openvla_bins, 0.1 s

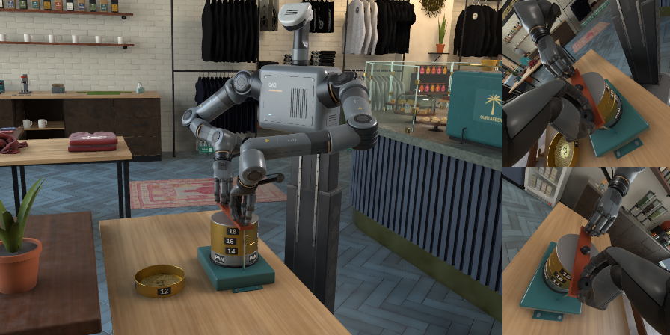R -86 112 1750, -2 97 25, 2 25 -97, 23, tips 15 27 123, 25 66 125, 6 67 124, -14 60 121. L -18 160 1558, -3 97 24, 32 23 -92, 22, tips 16 -28 123, 25 -66 125, 6 -67 124, -14 -62 121. Base. Camera 746, 2 -97 -23

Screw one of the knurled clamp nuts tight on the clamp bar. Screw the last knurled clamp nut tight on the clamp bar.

128 129 127 127 172 138 21 128 128 128 128 128 128 128 128 128 128 128 128 128 128 128 126 167 137 21 128 128 128 128 128 128 128 128 128 128 129 128 128 128 128
